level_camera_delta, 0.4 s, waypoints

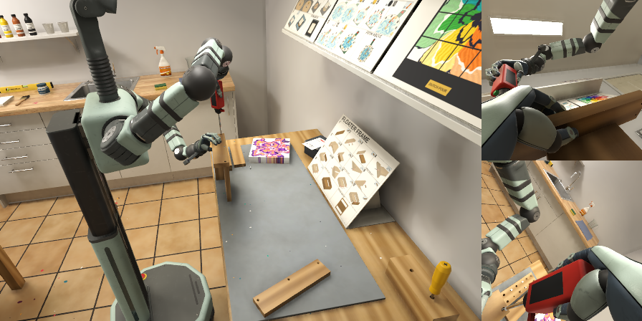R -133 398 1154, -3 100 8, -39 -8 92, 31, tips -7 17 100, 19 56 104, 5 65 105, -14 61 101. L -139 584 1066, 72 3 -69, -4 100 -1, 12, tips 12 -27 104, 16 -51 105, 2 -52 105, -10 -52 102. Base. Camera 816, -3 53 85, 100 7 0

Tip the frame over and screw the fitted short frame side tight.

R500504500500500500485t523548478i498475489m500478491r502492498 L500500500500500500488t504468484i500518493m502511495r500504499 B500500500
